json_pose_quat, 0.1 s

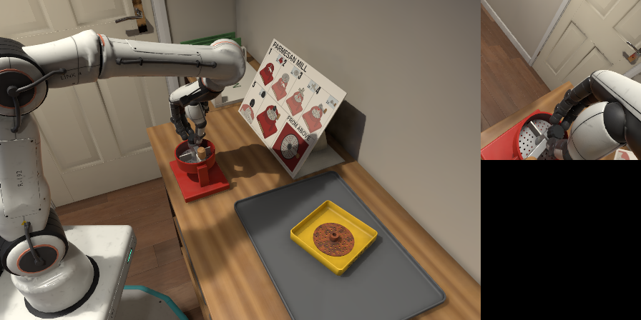R 349 366 169, -1 0 -100, -73 68 1, 22, tips 21 42 176, 34 85 178, 9 87 178, -14 57 90, -30 56 81. Camera 528 -448 786, -4 75 -66, 100 2 -4
{"arm": {"position": [0.349, 0.366, 0.169], "rotation": [0.007, 0.399, -0.917, -0.001], "gripper": 0.022, "thumb": [0.021, 0.042, 0.176], "index": [0.034, 0.085, 0.178], "middle": [0.009, 0.087, 0.178], "ring": [-0.014, 0.057, 0.090], "little": [-0.030, 0.056, 0.081]}}

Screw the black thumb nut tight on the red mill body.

{"arm": {"rotation": [0.005, 0.248, -0.969, -0.001], "gripper": 0.007, "thumb": [0.022, 0.050, 0.175], "index": [0.033, 0.082, 0.177], "middle": [0.009, 0.083, 0.177], "ring": [-0.014, 0.057, 0.086], "little": [-0.029, 0.057, 0.078]}}
